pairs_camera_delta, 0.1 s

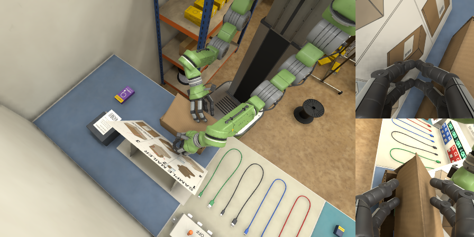R 125 -9 892, 30 92 26, -57 39 -72, 50, tips 18 -33 146, 18 33 146, -18 34 146, -18 -36 147. L 3 125 912, -54 24 81, 20 -89 40, 0, tips 19 6 147, 18 -6 147, -18 -6 147, -18 6 146. Base. Camera 1763, 2 -41 -91

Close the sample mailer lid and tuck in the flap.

R: position x=+2 y=+6 z=+22 rotation rx=-0.2 ry=-0.4 rz=+0.2 grip=+1 thumb thumb_x=+1 thumb_y=-1 thumb_z=+0 index index_x=+0 index_y=+0 index_z=+0 middle middle_x=+0 middle_y=-1 middle_z=+0 ring ring_x=+0 ring_y=+5 ring_z=-1 | L: position x=+0 y=+0 z=+0 rotation rx=-0.1 ry=-0.1 rz=+0.0 thumb thumb_x=+0 thumb_y=-3 thumb_z=-1 index index_x=+0 index_y=+5 index_z=-2 middle middle_x=+0 middle_y=+5 middle_z=-2 ring ring_x=+0 ring_y=-4 ring_z=-2
